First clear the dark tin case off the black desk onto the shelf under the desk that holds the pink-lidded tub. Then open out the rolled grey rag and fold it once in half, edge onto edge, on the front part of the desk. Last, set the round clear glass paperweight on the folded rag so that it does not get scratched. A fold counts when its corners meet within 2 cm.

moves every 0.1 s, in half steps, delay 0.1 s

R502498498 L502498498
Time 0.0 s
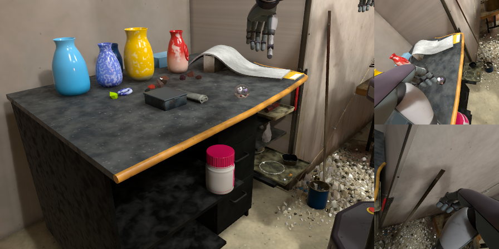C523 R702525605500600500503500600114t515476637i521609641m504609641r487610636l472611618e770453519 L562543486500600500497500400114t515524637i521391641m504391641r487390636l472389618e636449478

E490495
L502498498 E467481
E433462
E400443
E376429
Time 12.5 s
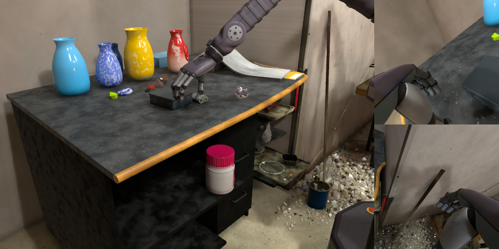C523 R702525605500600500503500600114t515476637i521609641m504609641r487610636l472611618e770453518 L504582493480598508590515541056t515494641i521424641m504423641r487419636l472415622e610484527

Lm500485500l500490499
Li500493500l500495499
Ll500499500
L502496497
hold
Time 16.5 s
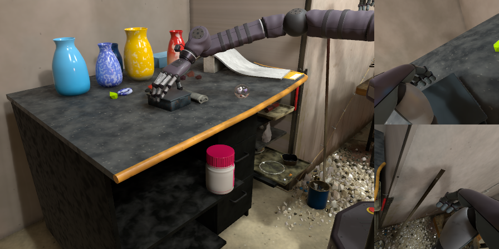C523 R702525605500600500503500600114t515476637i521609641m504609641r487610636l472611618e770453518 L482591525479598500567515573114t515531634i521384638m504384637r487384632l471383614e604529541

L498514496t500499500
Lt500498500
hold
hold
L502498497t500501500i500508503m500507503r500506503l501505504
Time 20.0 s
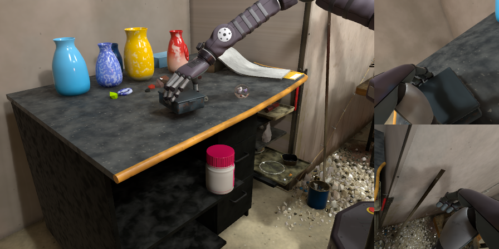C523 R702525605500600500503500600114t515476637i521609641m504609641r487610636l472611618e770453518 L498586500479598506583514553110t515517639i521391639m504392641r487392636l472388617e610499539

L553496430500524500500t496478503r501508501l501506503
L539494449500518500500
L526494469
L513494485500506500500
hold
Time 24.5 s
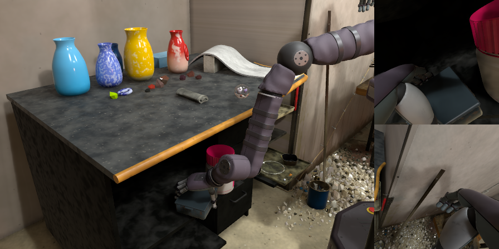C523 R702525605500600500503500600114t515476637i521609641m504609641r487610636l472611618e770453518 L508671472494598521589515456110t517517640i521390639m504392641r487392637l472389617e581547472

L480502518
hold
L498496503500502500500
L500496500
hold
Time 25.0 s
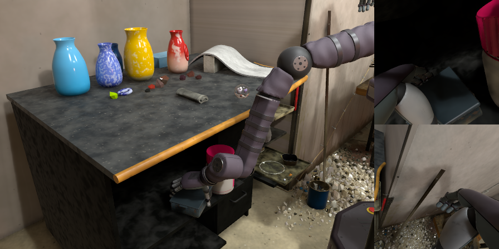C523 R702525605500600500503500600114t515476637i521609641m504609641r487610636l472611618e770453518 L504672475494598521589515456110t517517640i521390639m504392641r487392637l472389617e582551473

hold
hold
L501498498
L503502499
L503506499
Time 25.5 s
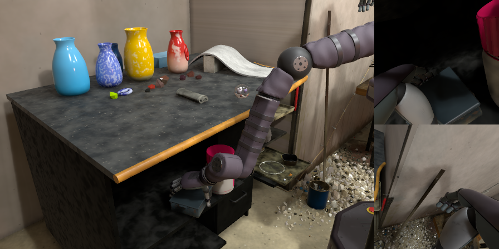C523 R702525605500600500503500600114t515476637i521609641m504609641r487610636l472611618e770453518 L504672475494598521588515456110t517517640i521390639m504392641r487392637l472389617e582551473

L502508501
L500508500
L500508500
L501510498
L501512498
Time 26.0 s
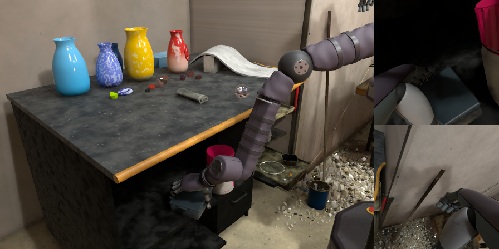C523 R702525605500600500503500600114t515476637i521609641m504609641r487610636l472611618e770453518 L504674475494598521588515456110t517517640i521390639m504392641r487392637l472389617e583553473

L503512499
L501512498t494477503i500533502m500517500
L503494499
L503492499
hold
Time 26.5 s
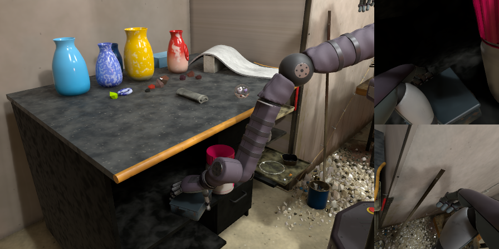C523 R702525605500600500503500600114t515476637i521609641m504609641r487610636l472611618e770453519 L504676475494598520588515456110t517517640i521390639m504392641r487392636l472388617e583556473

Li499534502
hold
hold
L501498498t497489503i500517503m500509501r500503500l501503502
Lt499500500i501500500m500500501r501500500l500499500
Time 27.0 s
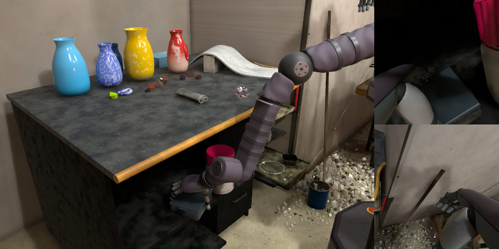C523 R702525605500600500503500600114t515476637i521609641m504609641r487610636l472611618e770453519 L504675475494598520588515456110t516517640i521390639m504392641r487392636l472388617e583555473

Lt500501500i500498500m500498499r500498499l500498499
Lt501500500i500496499m500496498r500496498l500498498
Lt500508497i500492496m500490494r500494496l499492494
Lt499514493i500490494m500488493r500488493l498488491
Lt498515492i500494496m500494496r500493496l498487490
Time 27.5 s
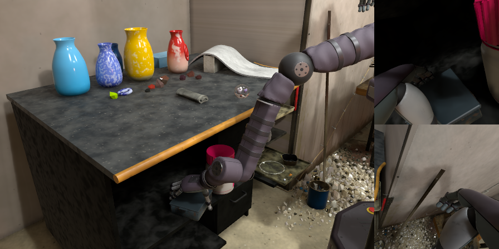C523 R702525605500600500503500600114t515476637i521609641m504609641r487610636l472611618e770453519 L504675475494598521588515456114t517525637i521383637m504385637r487386633l472385616e583555472

Lt499506496i500501500m500501500r500498499l499494496
Lt500499500i500504502m500503502l500499499
Lt502497502l501503502
hold
Lt500499500
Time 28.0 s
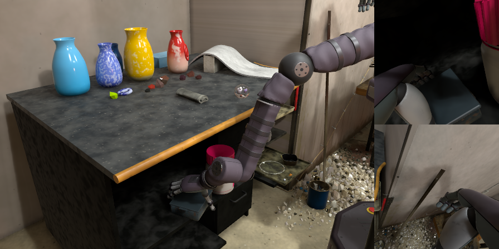C523 R702525605500600500503500600114t515476637i521609641m504609641r487610636l472611618e770453519 L504675475494598521588515456114t516533633i521382636m504382636r488382631l471380612e583555472

L499496502501500503500t498500500l500501501
L496494502502500504500
L488490507505500511500
L478484511509500516500
L470480516511500522500
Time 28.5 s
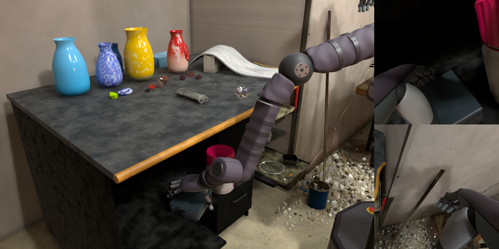C523 R702525605500600500503500600114t515476637i521609641m504609641r487610636l472611618e770453519 L502675475491597522588518456114t515533633i521382636m504383636r488382631l471381613e583555472

L464478517512500525500
L462478520514500526500
L460476519514498526500
L465478515512500525500
L475484512509500518500t500499500
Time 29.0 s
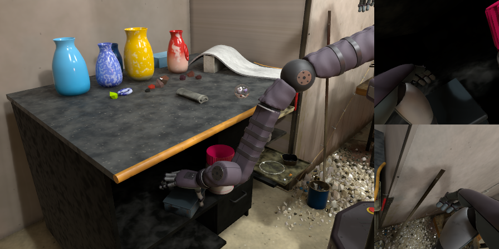C523 R702525605500600500503500600114t515476637i521609641m504609641r487610636l472611618e770453519 L494670480475592530583537458114t515533633i521382636m504383636r488382631l471381613e585560471

L485490507507500512500
hold
hold
L500496500
hold
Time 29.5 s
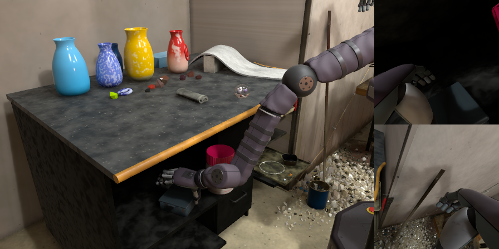C523 R702525605500600500503500600114t515476637i521609641m504609641r487610636l472611618e770453519 L491669481469589534581544460114t515533633i521382636m504383636r488382631l471381613e586564471

hold
hold
hold
L502498501
hold
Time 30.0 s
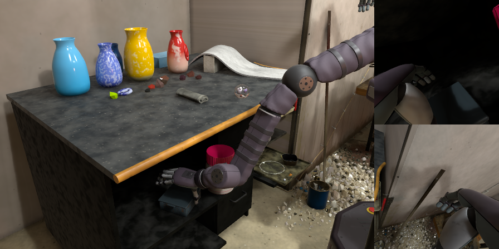C523 R702525605500600500503500600114t515476637i521609641m504609641r487610636l472611618e770453519 L491669481469589534581544460114t515532633i521382636m504383636r488382631l471381613e586564471

hold
L513496495
L528492488
L555488472
L579482459
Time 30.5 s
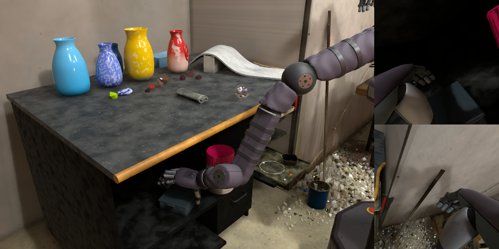C523 R702525605500600500503500600114t515476637i521609641m504609641r487610636l472611618e770453519 L493668480469589534581544460114t515532633i521382636m504383636r488382631l471381613e586562471

L601478448
L612474443t500495503i500506504m500506504r500505503l501511507
L613464437500498500500t500490506i500512505m500512505r500511505l501517507
L607452435501496498500t500490505i500512504m500513503r500511504l501515506
L598436434502494497500t500489504i500512501m500512501r500511502l501508502
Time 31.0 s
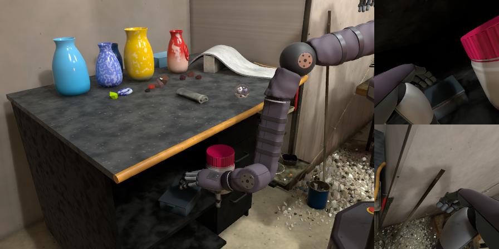C523 R702525605500600500503500600114t515476637i521609641m504609641r487610636l472611618e770453519 L513664470468589533581544461114t515526637i521391640m504391640r488389635l472395620e582547467

L590422433501492496500t500490502i500513500m500512500r500513501l500512500
L583412431501490496500t500494501i500513500m500512500r500513500l500512500
L580408433502490494500t500499500i500513500m500512500r500512500l500511500
L574404434502488494500t500492500i500513500m500512500r500512500l500511500
L567400441503488495500t500487500i500512500m500512500r500512500l500512500
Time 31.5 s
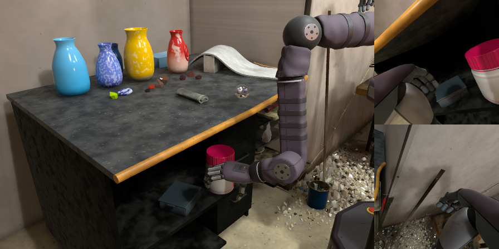C523 R702525605500600500503500600114t515476637i521609641m504609641r487610636l472611618e770453519 L531648456468589531584542466091t515516639i521410640m504410640r488408636l472411621e581529463

L552390456503484492500i500512500m500512500r500512500l500511500
L536382469503480492500t500489500i500512500m500512500r500512500l500511500
L516372487504474491500t500488500i500512500m500512500r500512500l500512500
L504366498504472491500t500488500i500512500m500512500r500512500l500511500
L495362507503470488500t500490500i500511500m500512500r500512500l500505500
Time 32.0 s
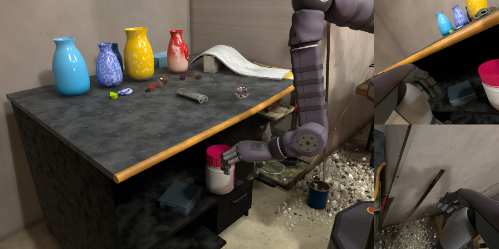C523 R702525605500600500503500600114t515476637i521609641m504609641r487610636l472611618e770453519 L539622449468590528591538481047t515494640i521432640m504431640r488429636l472432621e587501465

L494360508503470488500t500491500i500504500m500505500r500505500l500503500
L493364510503470488500t500491500i500503500m500504500r500505500
L493368507502470489500t500491500
L493368510502470489500t500498500i500502500
L491370513502470489500t501487498i500509498m500505499
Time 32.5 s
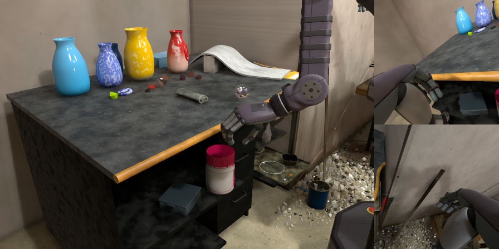C523 R702525605500600500503500600114t515476637i521609641m504609641r487610636l472611618e770453519 L537597450470592524595531500029t515482640i521438640m504438640r488438636l472435621e598478473

L488384528504470491500t500495499i500502499m500501499
L482406548504470491500t501484497i500506498m500504499
L473438578502470489500t499503501i500495502m500498501
L466466600502472489500m500498501
L465486612502476489500
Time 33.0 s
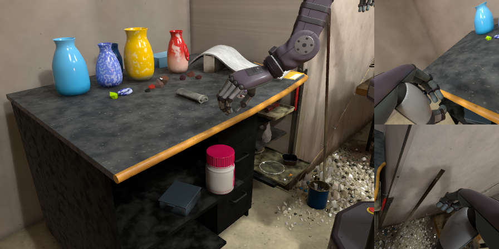C523 R702525605500600500503500600114t515476637i521609641m504609641r487610636l472611618e770453519 L533578458471594519595525521016t516472638i521442640m504441640r488438636l472435621e617459480

L468496611504478491500
L471498603503480492500
L475500597503482492500
L477502591503482492500
L477502586503484492500
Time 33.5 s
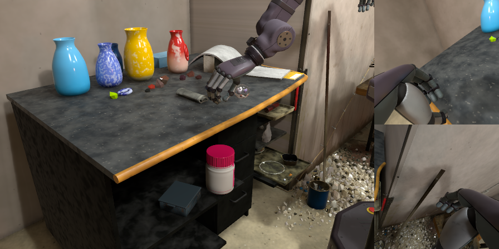C523 R702525605500600500503500600114t515476637i521609641m504609641r487610636l472611618e770453519 L526577481474595516591518537024t515477640i521439641m504439641r488438636l472435621e619458488

L476500581503484492500
L476498578502486494500e490514546
L474496577503486495500e489514531
L474496581503484495500e484514516
L468498597503480492500e477520513
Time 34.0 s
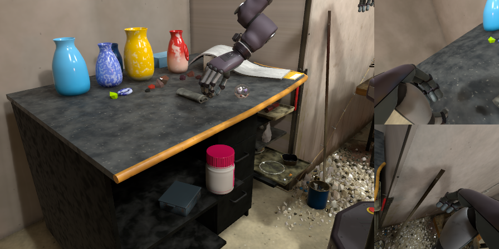C523 R702525605500600500503500600114t515476637i521609641m504609641r487610636l472611618e770453519 L522577496476596515588515546024t515477640i521439641m504439641r488438636l472435621e618460496

L464500616503476492500e470530523
L461502628502474489500e464540536
L462502629504474491500
L464500623504474491500
L470500611504478491500
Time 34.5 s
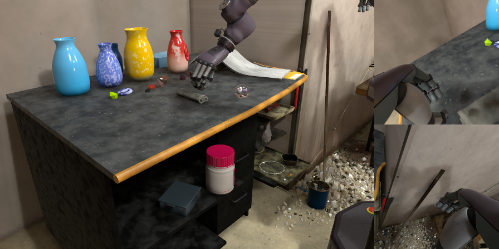C523 R702525605500600500503500600114t515476637i521609641m504609641r487610636l472611618e770453519 L514578519479597512579509560024t515477640i521439641m504439641r488438636l472435621e612466501

L477500586505482493500
L485500558
L492498529501494498500
hold
hold
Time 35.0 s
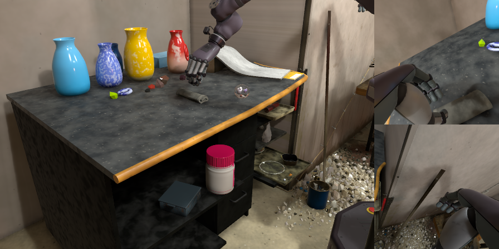C523 R702525605500600500503500600114t515476637i521609641m504609641r487610636l472611618e770453518 L510578534482598512573505568024t515477640i521439641m504439641r488438636l472435621e607474508

hold
L501498498
hold
L499502502
L494510505
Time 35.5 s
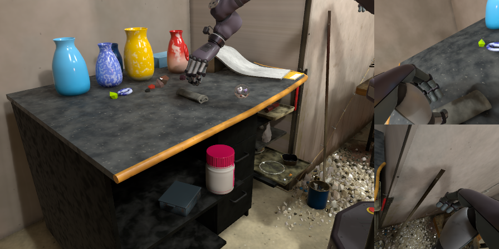C523 R702525605500600500503500600114t515476637i521609641m504609641r487610636l472611618e770453518 L509578534482598512573505568024t515477640i521439641m504439641r488438636l472435621e606475509

L485524514
L477538523
L475548526
L478552526
L486548517
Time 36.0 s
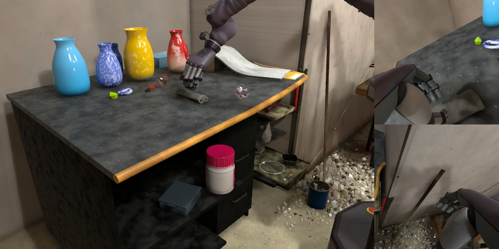C523 R702525605500600500503500600114t515476637i521609641m504609641r487610636l472611618e770453518 L506585538482598512573505568024t515477640i521439641m504439641r488438636l472435621e603480512

L493542510
L498532503
L500520500
L501510498
L501504498
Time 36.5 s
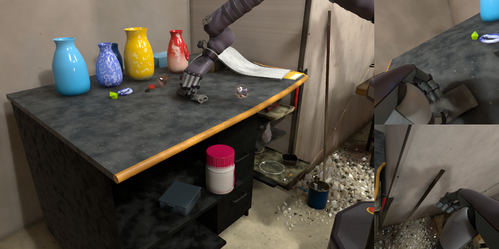C523 R702525605500600500503500600114t515476637i521609641m504609641r487610636l472611618e770453518 L504593540482598512573505568024t515477640i521439641m504439640r488438636l472435621e600487515

hold
Lt500496500i500505499m500503500r500504500l500504500
Lt500495500i500506499m500505500r500505500l500506500
Lt500495500i500506500r500505500
Lt500495500i500505500m500505500r500505500l500506500
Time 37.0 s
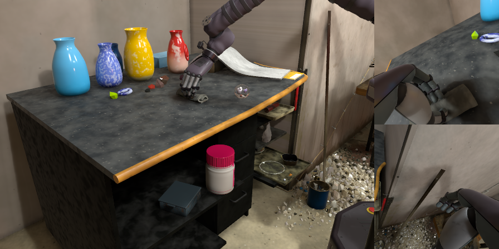C523 R702525605500600500503500600114t515476637i521609641m504609641r487610636l472611618e770453518 L504593540482598512573505568017t515474640i521443640m504442640r488442636l472439621e599487515

Lt500495500i500505500m500505500r500505500l500506500
Lt500495500i500506500m500505500r500505500l500506500
Lt500494500i500506500m500506500r500505500l500506500
Lt500498499i500507499m500506499r500505500l500506500
Li500509498m500507499r500505500l500506500
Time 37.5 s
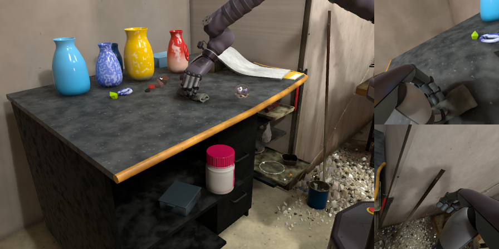C523 R702525605500600500503500600114t515476637i521609641m504609641r487610636l472611618e770453518 L504593540482598512573505568011t515473641i521447642m504447642r488449636l472448621e599487515

Li500504498m500507499r500506500l500506500
Lm500506499r500506500
Lm500507499r500505500
Lt501493499i499504499m500502499
Lt501487497i499507498m500503498r500502499
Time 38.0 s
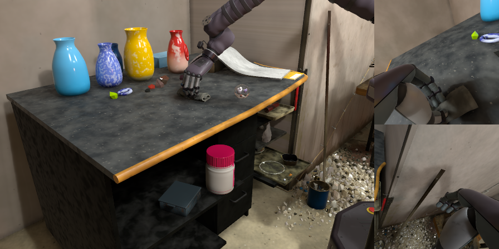C523 R702525605500600500503500600114t515476637i521609641m504609641r487610636l472611618e770453518 L504593540482598512573505568010t514476640i522450641m504452642r487456637l472455621e599487515

Lt502481495i498510496m500505496
Lt502479495i498511496
Lt503481495
hold
Lt504482495i499511495m501507497
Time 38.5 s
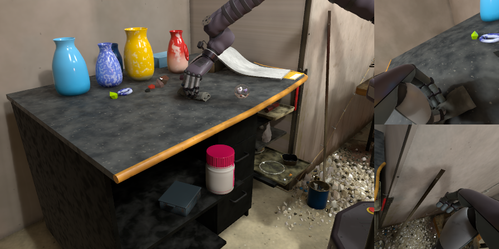C523 R702525605500600500503500600114t515476637i521609641m504609641r487610636l472611618e770453518 L504593540482598512573505568005t513472639i521451642m503452641r487457636l472455621e599487515

hold
hold
L502490497
L502480497
L502460497
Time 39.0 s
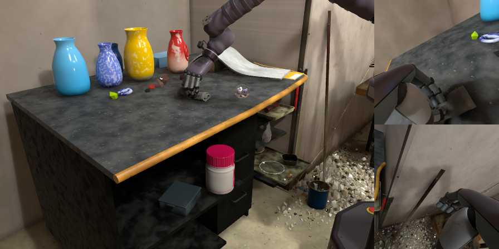C523 R702525605500600500503500600114t515476637i521609641m504609641r487610636l472611618e770453518 L504592540482598512573505568005t513471639i521452642m504452641r487457636l472455621e599487515

L501446498
L495442494
L489450488
L480472479
L475496473
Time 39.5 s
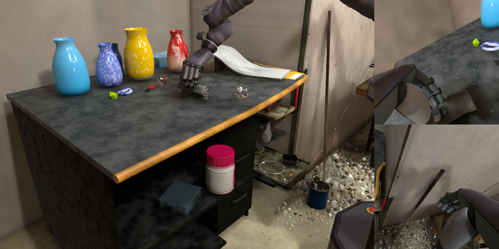C523 R702525605500600500503500600114t515476637i521609641m504609641r487610636l472611618e770453518 L503583539482598512573505568004t513471639i521452642m504451641r487457636l472455621e601483512

L466516465
L461524458
L456526455
L452522453502500501500
L456522455
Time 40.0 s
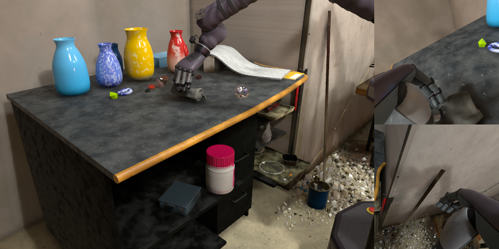C523 R702525605500600500503500600114t515476637i521609641m504609641r487610636l472611618e770453518 L495587532482598512573505568004t513471639i521452642m504451641r487457636l472455621e597487509

L461518458
L471514468e483526493
L478508475
Lt503489497i499505497m500502498r500496500l500495500
Lt503499499i500495498m500494499r500487500l500491500
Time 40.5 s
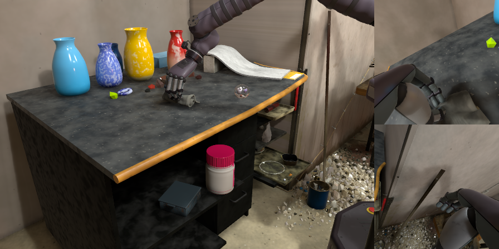C523 R702525605500600500503500600114t515476637i521609641m504609641r487610636l472611618e770453518 L488591525482598512573505568005t513471639i521452642m504451641r487457636l472455621e593493506

Lt502506500i500488499m500488499r500481501l500482500
Lt502507500i500488499m500488499r500486500
Lt501507501i500491500m500491500r500492500
Lt500503500i500497500m500497500l500496500
hold
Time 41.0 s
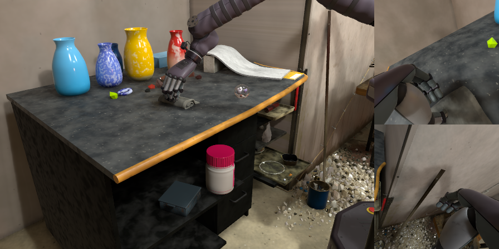C523 R702525605500600500503500600114t515476637i521609641m504609641r487610636l472611618e770453518 L487591525482598512573505568026t515478640i521438640m504437640r487438636l472437621e592493506

L501496498t500499500i500501500m500501500
L501490498
L501484498
L504472501
L511466505
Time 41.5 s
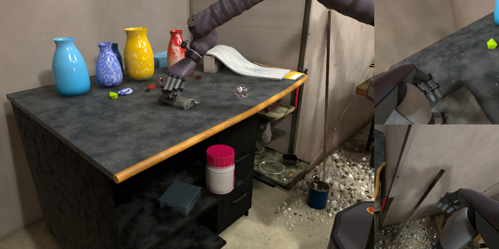C523 R702525605500600500503500600114t515476637i521609641m504609641r487610636l472611618e770453518 L487589525482598512573505568024t515478640i521438640m504438640r487438636l472435621e593493506

L521460515
L530458523
L536462529
L537470530
L532480527
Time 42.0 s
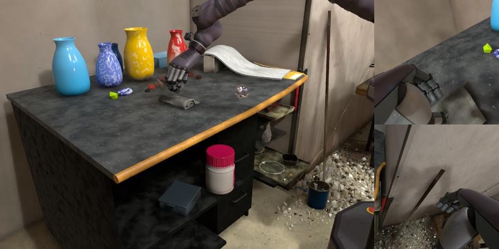C523 R702525605500600500503500600114t515476637i521609641m504609641r487610636l472611618e770453518 L492582529482598512573505568024t515477640i521438640m504438640r487438636l472435621e596487507

L525486520
hold
hold
hold
hold
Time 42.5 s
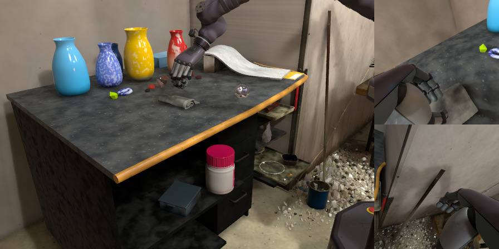C523 R702525605500600500503500600114t515476637i521609641m504609641r487610636l472611618e770453518 L496580532482598512573505569024t515477640i521438640m504438640r487438636l472435621e599484508

L505504503t500497500i500501500m500501500r500501500l500501500
L508514506499498502500t500493498i500503499m500502499
L513530513499494502500t500497500i500501500m500501500
L516544518497490501500t500502500
L518554520497490501500
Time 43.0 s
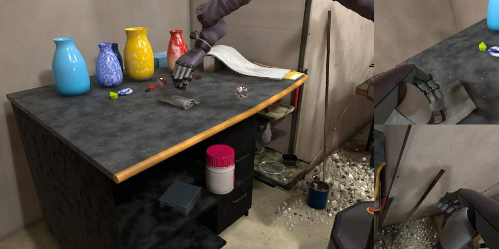C523 R702525605500600500503500600114t515476637i521609641m504609641r487610636l472611618e770453518 L497583534481598511572506570018t515473639i521440640m504439640r487439636l472436621e599485509

L515558517499492502500
L510552510499494502500
L507542505
L503528502
L503518499
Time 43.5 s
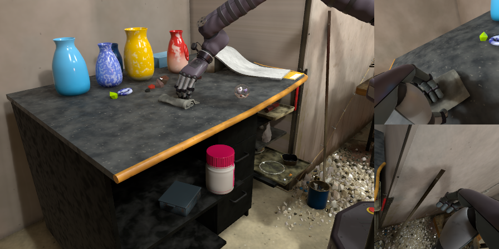C523 R702525605500600500503500600114t515476637i521609641m504609641r487610636l472611618e770453518 L499594537481598509568507573022t515477639i521440640m504439640r487439636l472436621e597491515

hold
hold
L503504499
Lt500496500i500504500m500504501r500505500l500506500
hold
